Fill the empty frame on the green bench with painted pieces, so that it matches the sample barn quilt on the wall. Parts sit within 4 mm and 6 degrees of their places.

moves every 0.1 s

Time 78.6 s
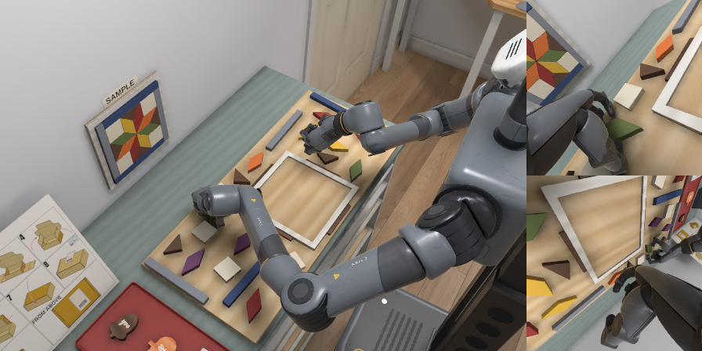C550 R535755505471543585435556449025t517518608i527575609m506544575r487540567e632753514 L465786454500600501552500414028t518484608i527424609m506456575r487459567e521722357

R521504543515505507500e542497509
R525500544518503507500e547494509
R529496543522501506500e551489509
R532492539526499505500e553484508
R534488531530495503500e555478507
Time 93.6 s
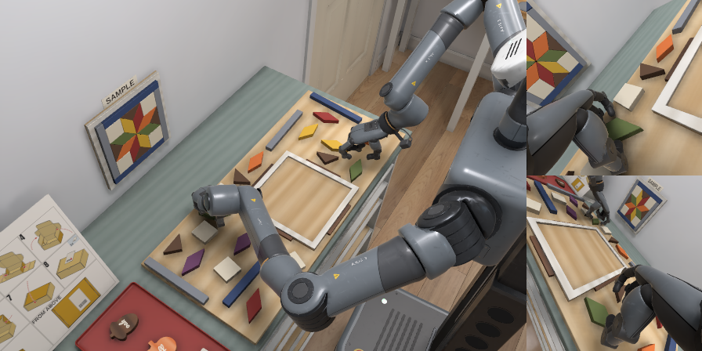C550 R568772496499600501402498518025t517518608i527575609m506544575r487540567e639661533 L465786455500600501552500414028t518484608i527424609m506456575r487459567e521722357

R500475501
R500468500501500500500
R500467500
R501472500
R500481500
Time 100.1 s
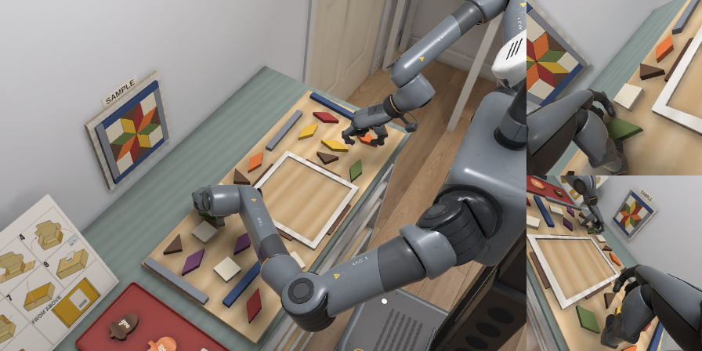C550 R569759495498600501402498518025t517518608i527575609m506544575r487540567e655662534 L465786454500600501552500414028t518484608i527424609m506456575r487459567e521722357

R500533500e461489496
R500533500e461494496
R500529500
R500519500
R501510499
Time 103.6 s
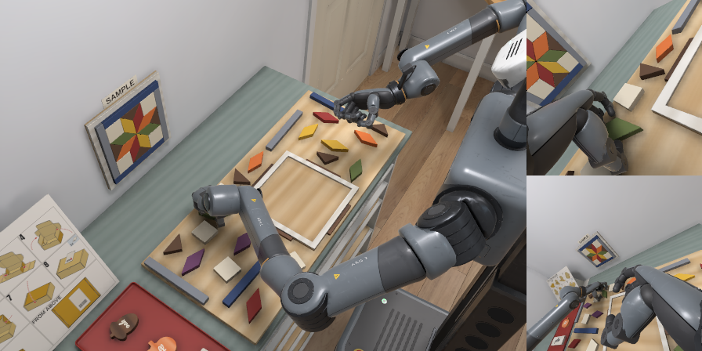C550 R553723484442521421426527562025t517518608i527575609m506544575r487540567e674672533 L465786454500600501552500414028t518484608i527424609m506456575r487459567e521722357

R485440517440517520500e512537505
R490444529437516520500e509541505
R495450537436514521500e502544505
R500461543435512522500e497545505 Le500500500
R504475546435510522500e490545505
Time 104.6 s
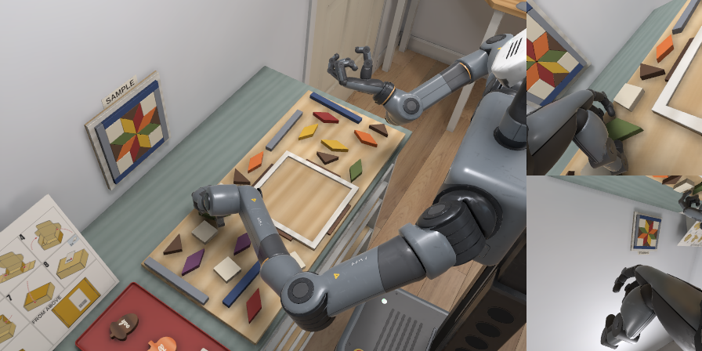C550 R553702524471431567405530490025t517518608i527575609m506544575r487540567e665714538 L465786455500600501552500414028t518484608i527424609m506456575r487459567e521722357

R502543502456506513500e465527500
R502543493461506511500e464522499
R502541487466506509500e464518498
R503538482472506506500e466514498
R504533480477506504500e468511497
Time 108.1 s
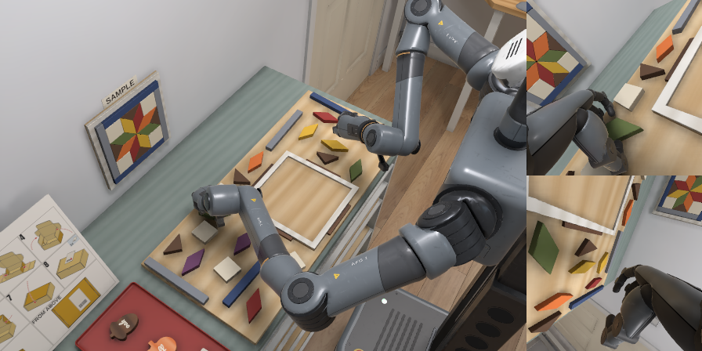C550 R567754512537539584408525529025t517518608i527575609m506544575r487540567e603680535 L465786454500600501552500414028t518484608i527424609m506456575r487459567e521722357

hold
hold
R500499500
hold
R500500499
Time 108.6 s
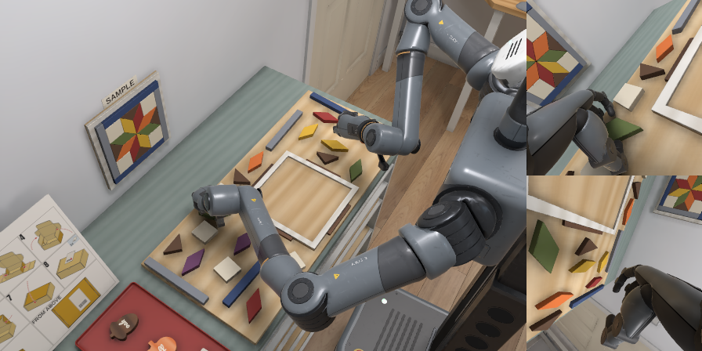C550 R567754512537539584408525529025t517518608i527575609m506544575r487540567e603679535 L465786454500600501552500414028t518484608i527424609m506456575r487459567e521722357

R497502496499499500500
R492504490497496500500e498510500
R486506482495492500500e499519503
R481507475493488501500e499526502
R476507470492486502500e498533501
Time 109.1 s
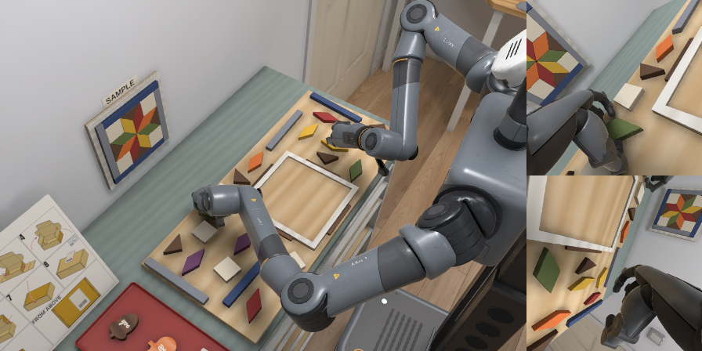C550 R559757503525546585405527514025t517518608i527575609m506544575r487540567e602686535 L465786454500600501552500414028t518484608i527424609m506456575r487459567e521722357

R473504466492484503500e501540500
R471501464492484504500e502544498
R471496467492485506500e507548497
R471492472493486507500e511550495
R472487481495488509500e515549493
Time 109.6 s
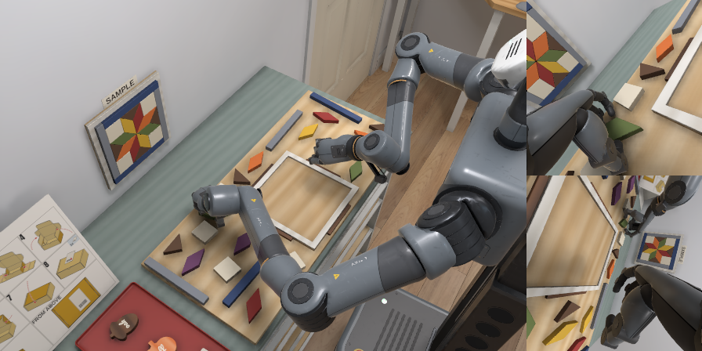C550 R543756486499559581403518485025t517518608i527575609m506544575r487540567e604710533 L465786454500600501552500414028t518484608i527424609m506456575r487459567e521722357

R475485491497492510500e519549491
R480484501499495509500e522547489
R484485510501498508500e523542488
R489486516503501507500e522536488
R493489520504503506500e520529488
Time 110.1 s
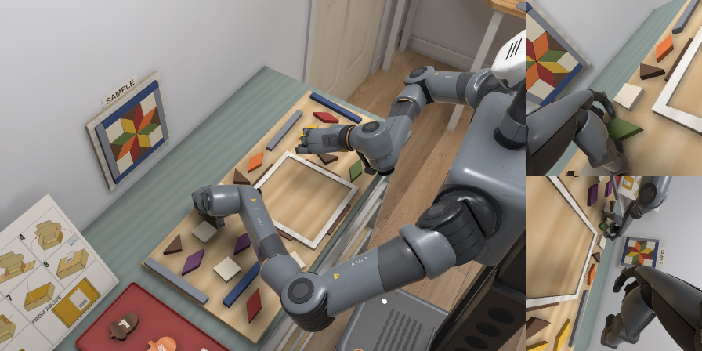C550 R534748490487558580402505481025t517518608i527575609m506544575r487540567e614733527 L465786454500600501552500414028t518484608i527424609m506456575r487459567e521722357

R497493519504503504500e517523490
R499496516504503503500e513516492
R500498510e509510495
R500499504
hold
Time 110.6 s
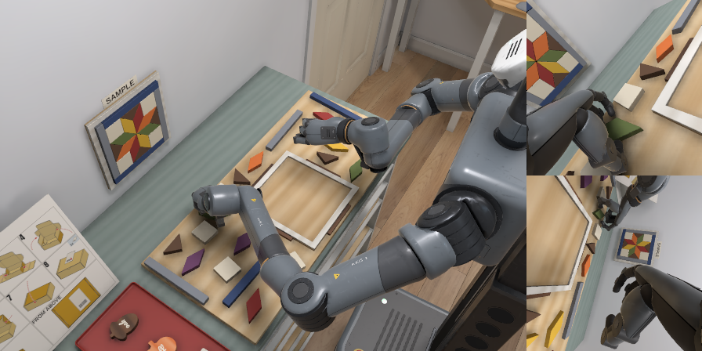C550 R533746495488555583401502484025t517518608i527575609m506544575r487540567e620741523 L465786454500600501552500414028t518484608i527424609m506456575r487459567e521722357

hold
hold
hold
R500500501
R498499502500499501500
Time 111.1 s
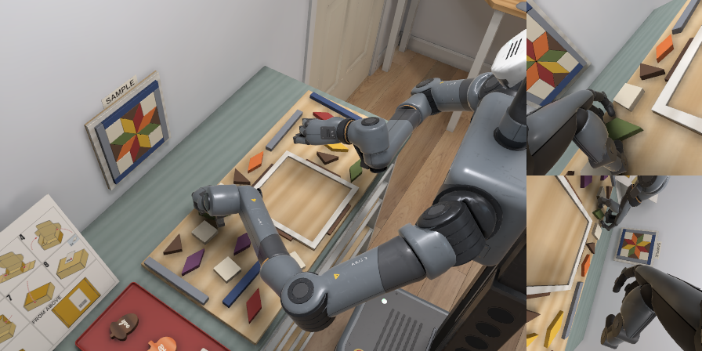C550 R533746496488554583401502484025t517518608i527575609m506544575r487540567e620741524 L465786454500600501552500414028t518484608i527424609m506456575r487459567e521722357

R496498503501497502500e505501501
R494497503501495503500e508501502
R492496504501493503500e511501503
R491494505501492504500e513500504
R490494506502490505500e515500505
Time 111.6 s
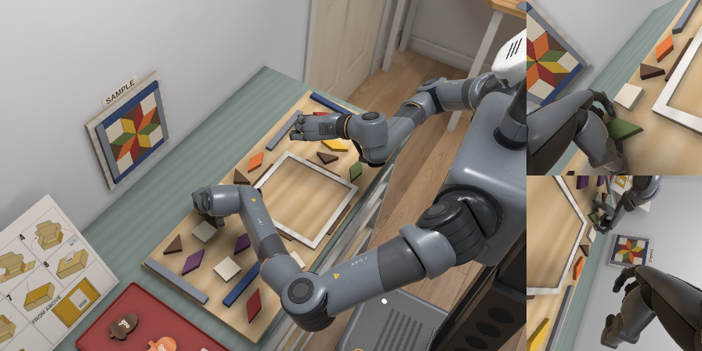C550 R528744498475552582404497473025t517518608i527575609m506544575r487540567e625741525 L465786454500600501552500414028t518484608i527424609m506456575r487459567e521722357

R489492506503489506500e518500506
R490489507504487507500e520499506
R490486507505486508500e522497507
R491485506507485508500e524497507
R493482505509484509500e526496506
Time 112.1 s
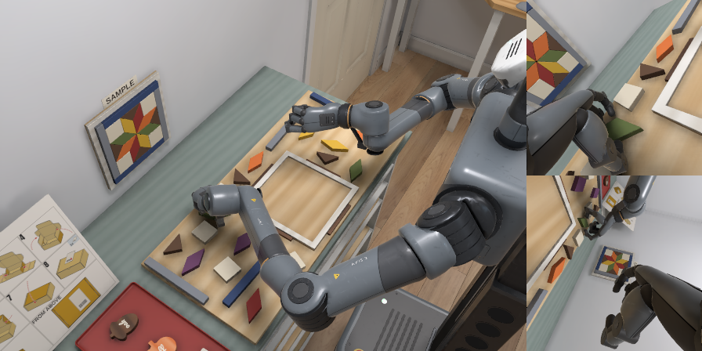C550 R522737501449539577415489449025t517518608i527575609m506544575r487540567e635740528 L465786454500600501552500414028t518484608i527424609m506456575r487459567e521722357

R496480505512482509500e528495506
R499478505515482510500e530493506
R504475505519481511500e532490506
R509472505525481511500e535487506
R516470508533482510500e539483505
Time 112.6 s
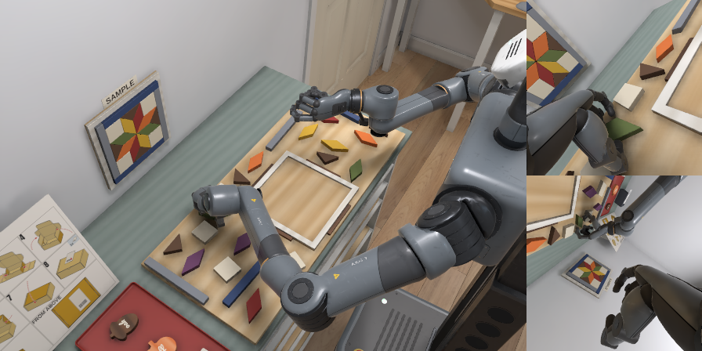C550 R523722504421502561439500421025t517518608i527575609m506544575r487540567e651735531 L465786454500600501552500414028t518484608i527424609m506456575r487459567e521722357

R524468512545484510500e545476504
R531470513559487509500e549469503
R534476510568490507500
R532484504572491505500
R528494495575490503500
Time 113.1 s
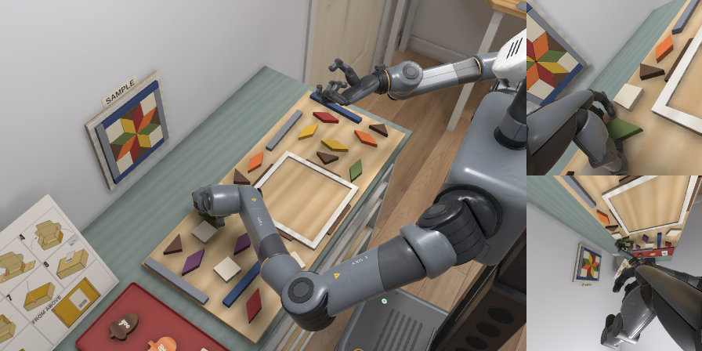C550 R539708506414449507452576457025t517518608i527575609m506544575r487540567e675716533 L465786455500600501551500414028t518484608i527424609m506456575r487459567e521722357

R525504487575487501500
R523515482573484499500
R522526479571480496500e509450500
R522534479569476494500e499448500
R522538482565472493500e493452500
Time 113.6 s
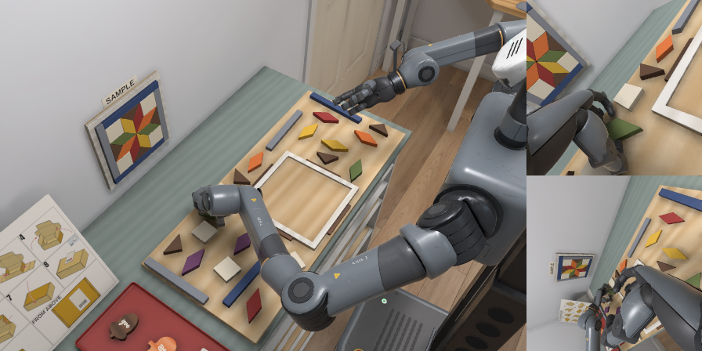C550 R552722494426502432454572552025t517518608i527575609m506544575r487540567e683691532 L465786454500600501551500414028t518484608i527424609m506456575r487459567e521722357

R522540487560470492500e488459500
R522540492556469491500e483462501
R521537496551469491500e479467502
R518532499547470492500
R515527502542471493500
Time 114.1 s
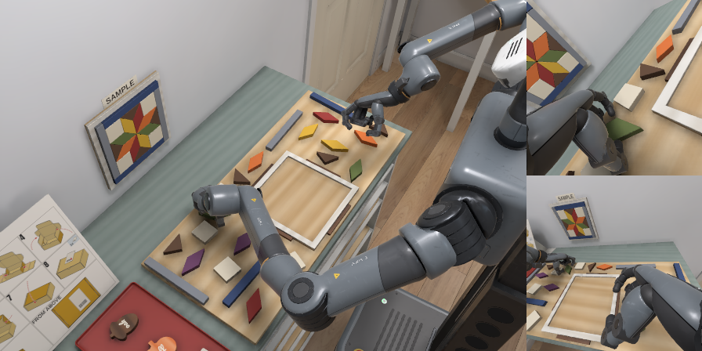C550 R564744491472578445425518564025t517518608i527575609m506544575r487540567e674672533 L465786454500600501552500414028t518484608i527424609m506456575r487459567e521722357

R512522504537472494500e477481501
R509517504532474494500e480488502
R506514503527477495500e479491502
R503510503523480497500e480491501
R501507502519483498500e484494501
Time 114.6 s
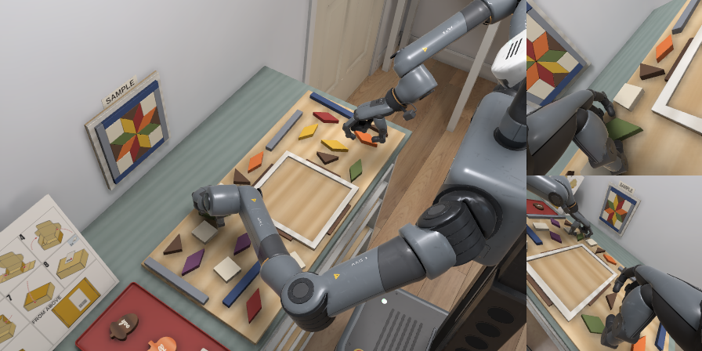C550 R569753495496599487405500531025t517518608i527575609m506544575r487540567e663665533 L465786455500600501552500414028t518484608i527424609m506456575r487459567e521722357

R500504501515487498500e487496501
R500503500511491499500e490498501
R500501500507494499500
hold
R500500501
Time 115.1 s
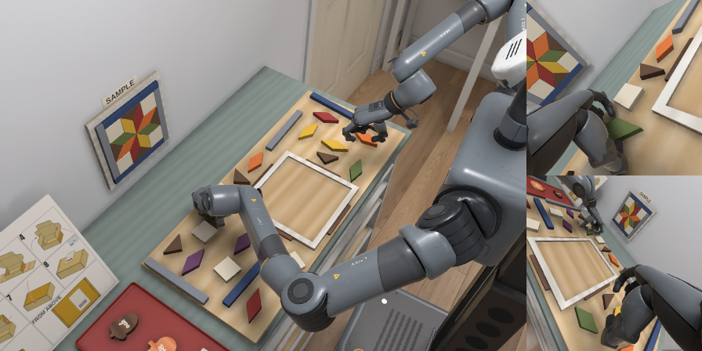C550 R569754495499600501402499518025t517518608i527575609m506544575r487540567e658663534 L465786454500600501552500414028t518484608i527424609m506456575r487459567e521722357

hold
R500500500
hold
R500504500
R500510500e490495500
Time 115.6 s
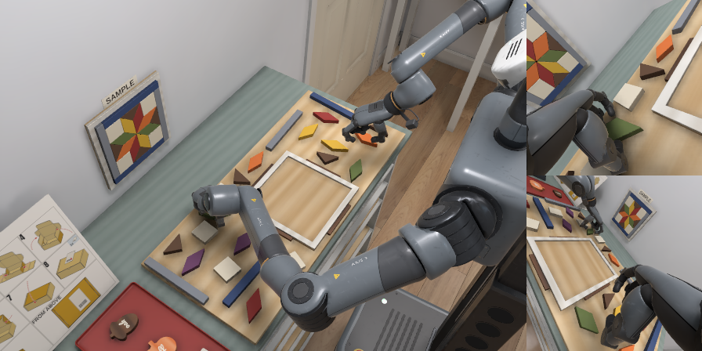C550 R569755495499600501402499519025t517518608i527575609m506544575r487540567e658663534 L465786454500600501552500414028t518484608i527424609m506456575r487459567e521722357

R500520500e478491499
R499530500e465489497
R500534500e460492496
R500531500e465500498
R500524499e476506501
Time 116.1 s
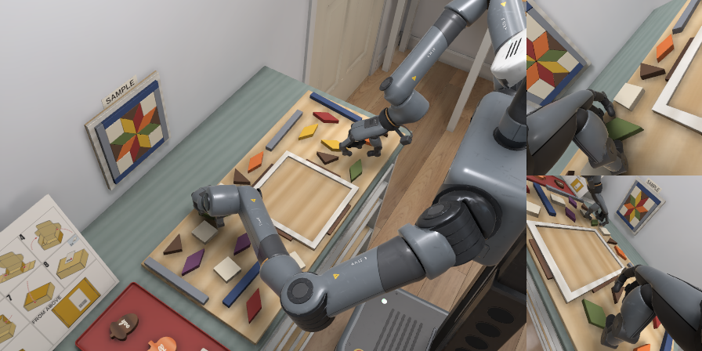C550 R568771496499600501402499518025t517518608i527575609m506544575r487540567e641660533 L465786454500600501552500414028t518484608i527424609m506456575r487459567e521722357

R501515499500500501500e487507501
R501507500
hold
hold
hold
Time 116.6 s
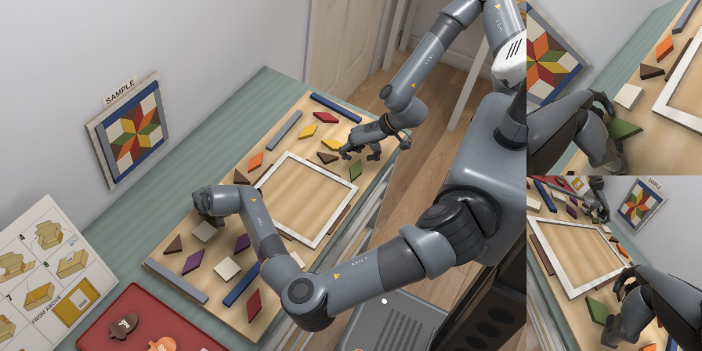C550 R569774495499600501402498518025t517518608i527575609m506544575r487540567e638662533 L465786454500600501552500414028t518484608i527424609m506456575r487459567e521722357

hold
hold
R500493500
R500485500
R500475500
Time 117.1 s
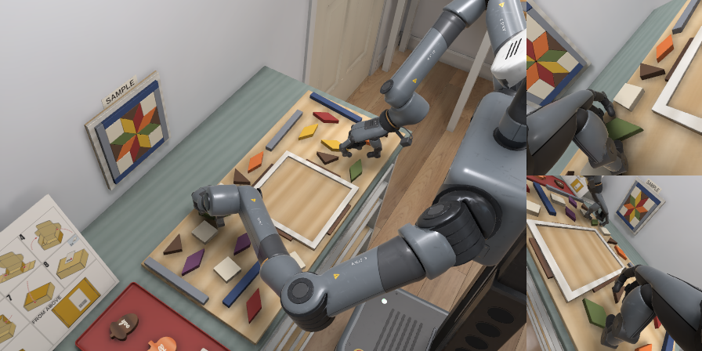C550 R569769495498600501402498518025t517518608i527575609m506544575r487540567e640660533 L465786454500600501552500414028t518484608i527424609m506456575r487459567e521722357

R501468501
R500467501e531493497
R500472500e527499499
R500481500e518501499
R500489500e510501499
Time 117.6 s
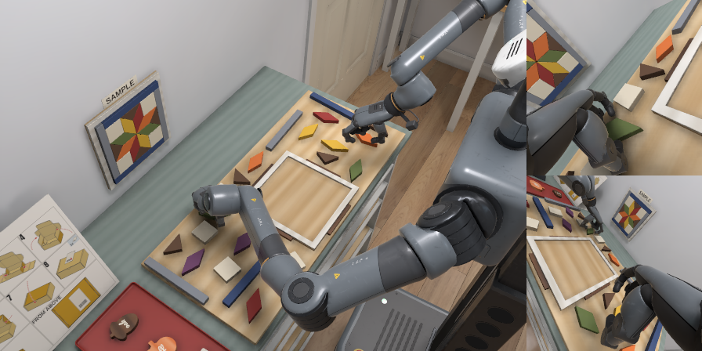C550 R569755496498600501402498518025t517518608i527575609m506544575r487540567e654657531 L465786455500600501552500414028t518484608i527424609m506456575r487459567e521722357

Re504501500
hold
R500500500
hold
hold
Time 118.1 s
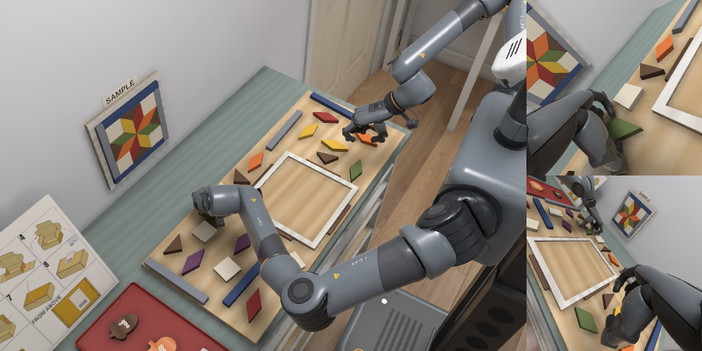C550 R569754495498600501402498518025t517518608i527575609m506544575r487540567e655657531 L465786454500600501552500414028t518484608i527424609m506456575r487459567e521722357

R500499499499501500500
R501499499495503500500
R502498499490507500500
R501497499484511501500
R500494498478515502500
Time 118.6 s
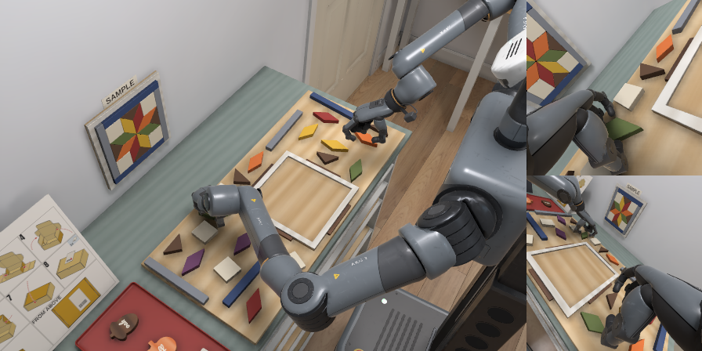C550 R569753494496598483405502530025t517518608i527575609m506544575r487540567e660660532 L465786454500600501552500414028t518484608i527424609m506456575r487459567e521722357

R497490497472518504500
R492484497467520507500
R487479501464523510500e534531499
R483473507460526512500e535538497
R480469516457528514500e535546495
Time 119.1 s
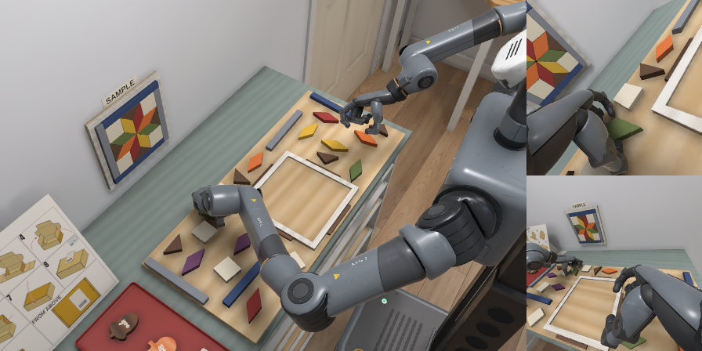C550 R562741494463566434423518562025t517518608i527575609m506544575r487540567e678676532 L465786454500600501552500414028t518484608i527424609m506456575r487459567e521722357

R480470526457529516500
R482474536457531517500
R486481544456531516500e523554485
R490491548457530514500
R494504549460530511500
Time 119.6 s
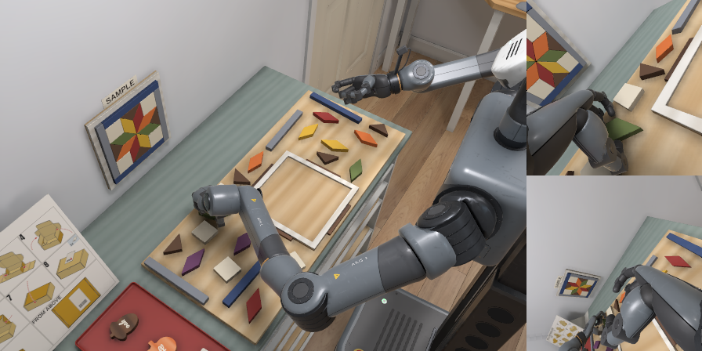C550 R553729516417495445451554568025t517518608i527575609m506544575r487540567e691704526 L465786454500600501552500414028t518484608i527424609m506456575r487459567e521722357

R498514543463527509500
R500523536466524506500e503542481
R501527527470520504500e499536483
R501528518476516502500e498529485
R500524511481512500500e497521489
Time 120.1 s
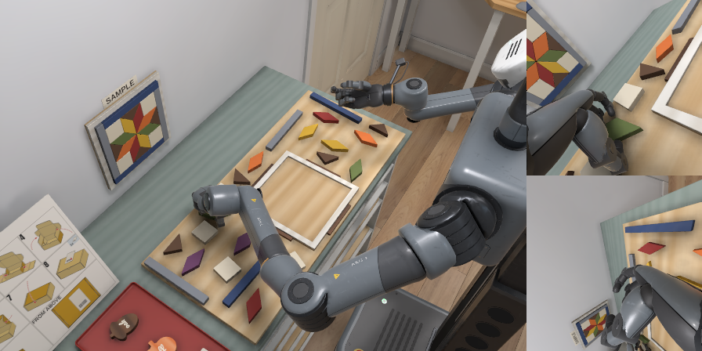C550 R552741533406468491467583545025t517518608i527575609m506544575r487540567e692726516 L465786454500600501552500414028t518484608i527424609m506456575r487459567e521722357

R500517506487507500500e497513493
R500510503493504500500e498507497
Re499502499
hold
hold
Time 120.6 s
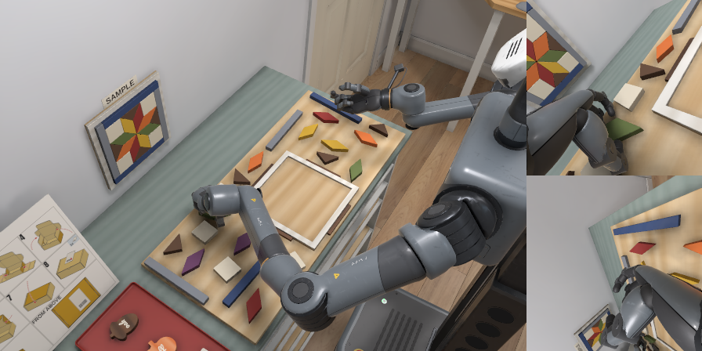C550 R552745534406467498469587538025t517518608i527575609m506544575r487540567e691730514 L465786454500600501552500414028t518484608i527424609m506456575r487459567e521722357

hold
hold
R501496499503499500500
R502489498508496500500
R503480496515492499500
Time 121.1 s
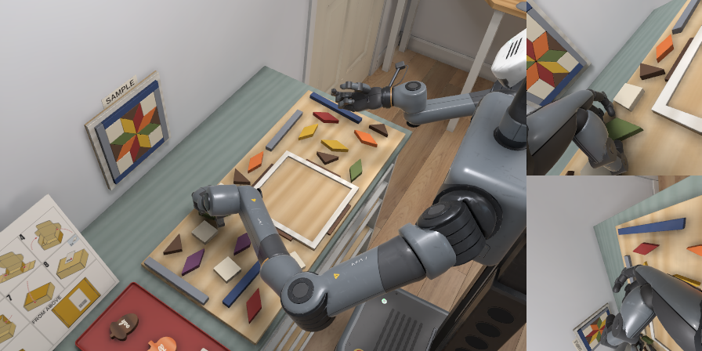C550 R553742533406468492468584544025t517518608i527575609m506544575r487540567e692728514 L465786454500600501552500414028t518484608i527424609m506456575r487459567e521722357

R504474491522488498500
R504472483528484497500e506466514
R504473473533480495500
R504480463538475491500
R505490455542471488500e495449517
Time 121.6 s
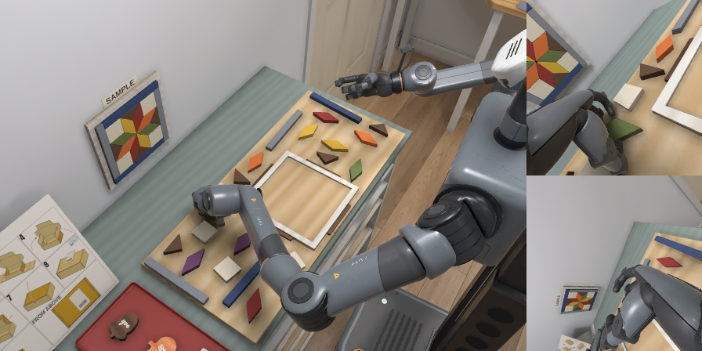C550 R555730518415498447454553572025t517518608i527575609m506544575r487540567e694708522 L465786455500600501551500414028t518484608i527424609m506456575r487459567e521722357

R509504450544468485500e489450516
R513518452546466482500e482451515
R517527458546465481500e477450515
R520531468546466481500e470452513
R520530478545468483500e466456511
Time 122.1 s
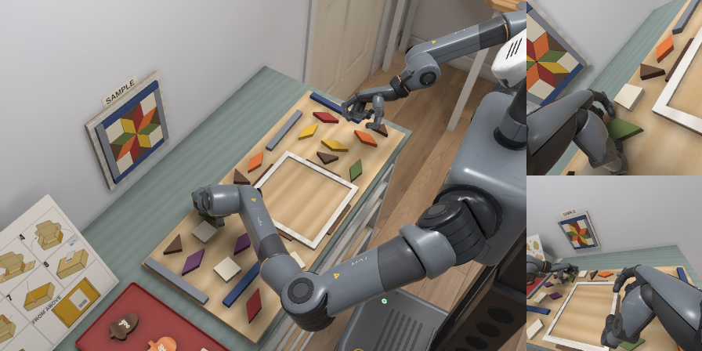C550 R565744497467573440422514561025t517518608i527575609m506544575r487540567e684681530 L465786455500600501552500414028t518484608i527424609m506456575r487459567e521722357

R516527487542471485500
R511522493538474489500
R505515497534477492500e463476505
R501509498528480495500e467484503
R498505498522484498500e473489502
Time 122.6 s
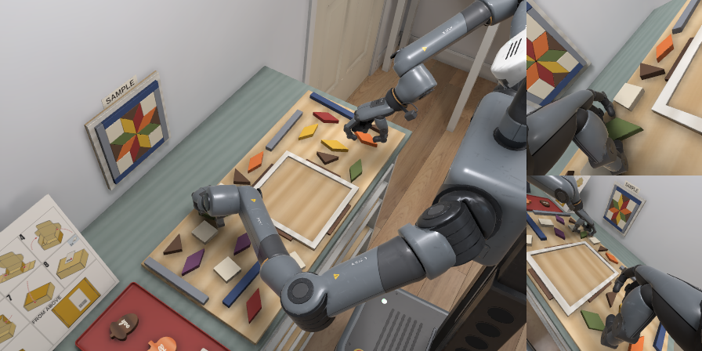C550 R570754495498599489404501526025t517518608i527575609m506544575r487540567e664666534 L465786454500600501552500414028t518484608i527424609m506456575r487459567e521722357

R496501499516489500500e480491501
R497501498509494500500
R499500499503497500500
R500499500501499500500
hold
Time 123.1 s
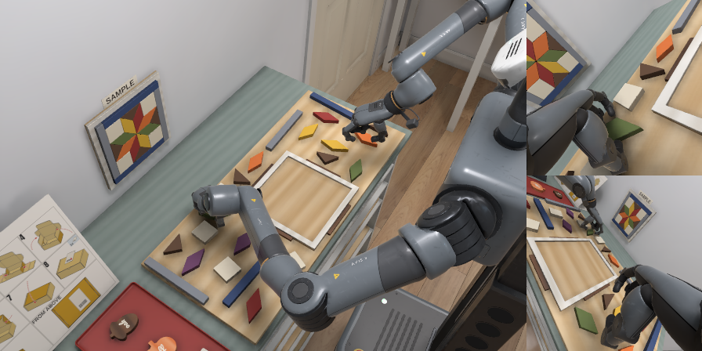C550 R569754495499600501402498518025t517518608i527575609m506544575r487540567e658663534 L465786454500600501552500414028t518484608i527424609m506456575r487459567e521722357

hold
R500507499
R500516499e484493499
R500526500e471489497
R499532501e462490496
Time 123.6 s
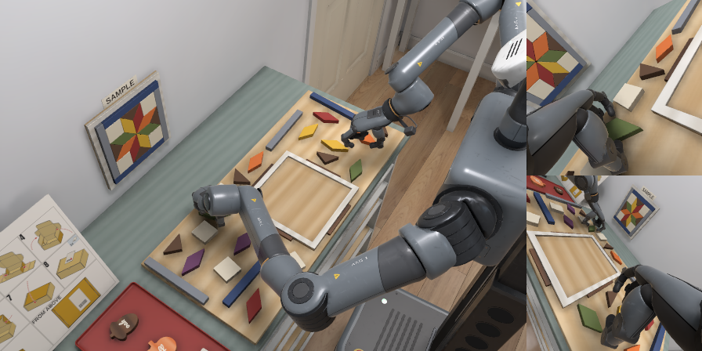C550 R569762495499600501402498518025t517518608i527575609m506544575r487540567e651661533 L465786455500600501552500414028t518484608i527424609m506456575r487459567e521722357

R500533500e461496497
R500529500e469504500
R501519499
R501510499
R501504500
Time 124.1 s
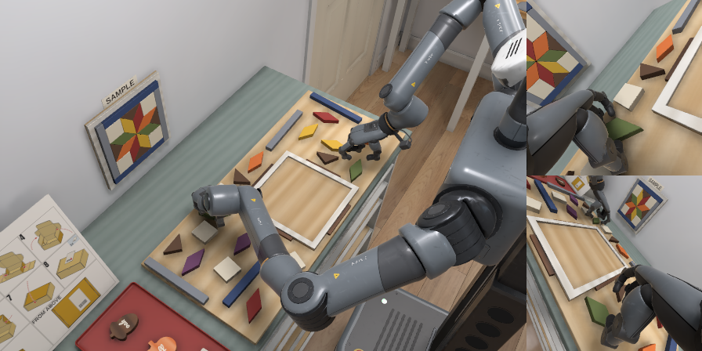C550 R569774495499600501402499518025t517518608i527575609m506544575r487540567e638661533 L465786454500600501552500414028t518484608i527424609m506456575r487459567e521722357

R500501500
hold
hold
hold
R500493500
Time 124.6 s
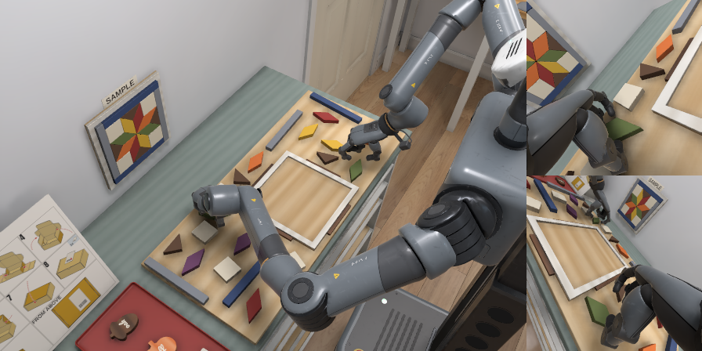C550 R569773495499600502402498518025t517518608i527575609m506544575r487540567e637662533 L465786454500600501552500414028t518484608i527424609m506456575r487459567e521722357

R500485500
R501475501
R501468501
R500468500
R500473500
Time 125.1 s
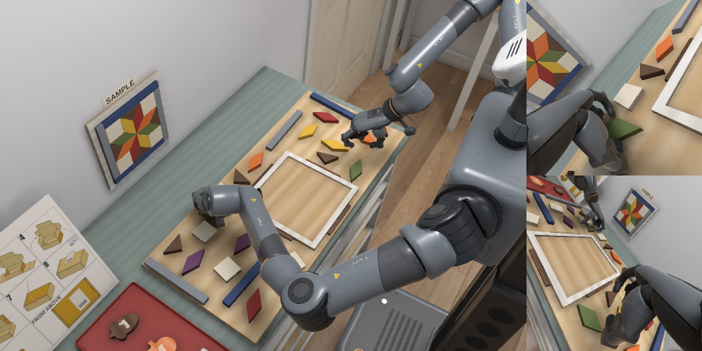C550 R569759495498600501402498518025t517518608i527575609m506544575r487540567e649656532 L465786454500600501552500414028t518484608i527424609m506456575r487459567e521722357

R500481500
R500489500
hold
R500499500
hold
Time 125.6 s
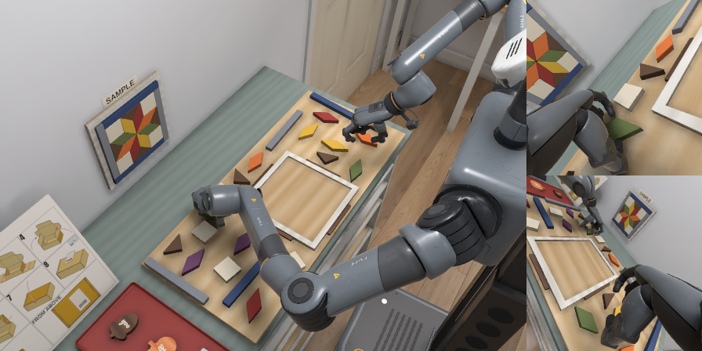C550 R569755495498600501402498518025t517518608i527575609m506544575r487540567e654656531 L465786454500600501552500414028t518484608i527424609m506456575r487459567e521722357

hold
hold
R499499499498501500500
R499499498495503501500
R499498496491506502500
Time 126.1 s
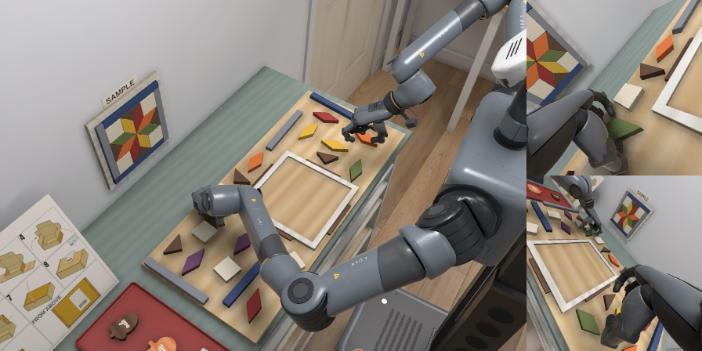C550 R568754495497600496402498521025t517518608i527575609m506544575r487540567e655657531 L465786454500600501552500414028t518484608i527424609m506456575r487459567e521722357

R498496495487508503500e512505501
R497494494482510505500e514505500
R494491492478512506500e516507501
R492487490475513507500e517509502
R490483489471515509500e519513502
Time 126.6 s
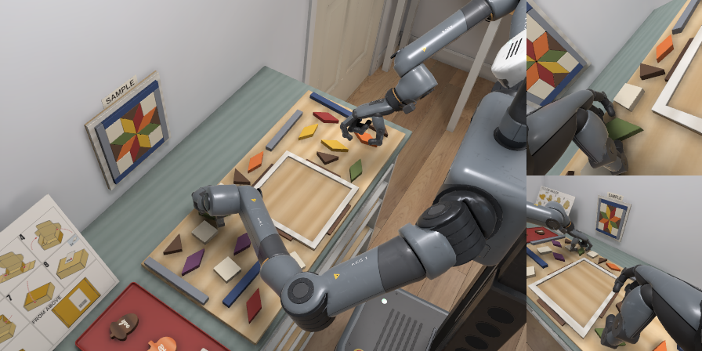C550 R565749489482590461409500542025t517518608i527575609m506544575r487540567e663661532 L465786454500600501552500414028t518484608i527424609m506456575r487459567e521722357

R487477489466517510500e520515502
R485471490462517511500e520519502
R483464493458518513500e520524503
R482459497455518515500e518526504
R483455502452517516500e515529504
